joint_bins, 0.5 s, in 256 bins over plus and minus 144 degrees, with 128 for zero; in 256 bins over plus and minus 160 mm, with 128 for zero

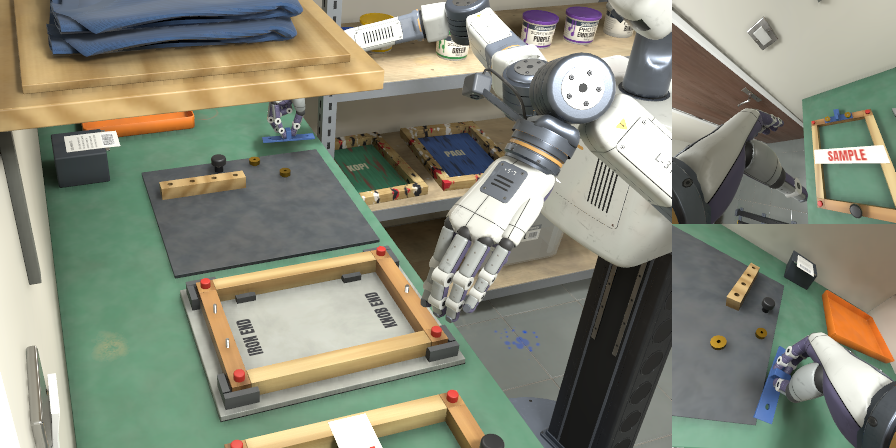R joints 76 112 -97 80 119 -39 -21, 310 -739 60, 3 13 -99, 92 -39 -3, 7, tips 15 35 124, 25 56 126, 6 58 125, -10 41 58, -21 41 52. L joints 110 41 -71 84 71 -102 50, 612 254 412, 0 0 -100, -97 -24 0, 96, tips 15 12 123, 21 -106 124, 4 -106 125, -13 -107 122, -28 -104 102. Torso joints 629. Base. Camera 1096 750 924, -44 -70 -56, -86 50 5

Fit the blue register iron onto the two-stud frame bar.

126 130 137 129 125 121 132 0 128 128 128 128 128 127 128 128 128 127 130 126 128 129 127 128 128 128 128 128 128 128 255 128 128 128 128 128 128 128 128 128 128 128 128 128 128 128 128 128 128 128
